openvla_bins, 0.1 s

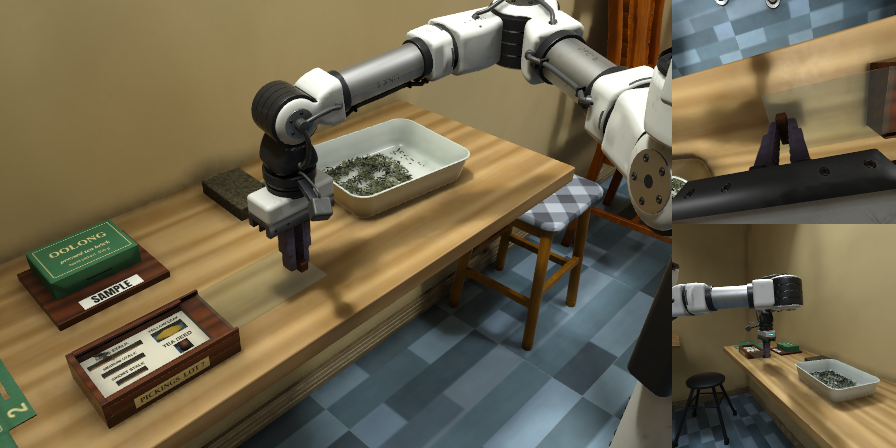R -57 47 883, 2 81 58, -74 41 -54, 13. Base. Camera 1375, -1 -82 -57

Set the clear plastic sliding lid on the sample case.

125 130 126 128 128 128 0 128 128 128
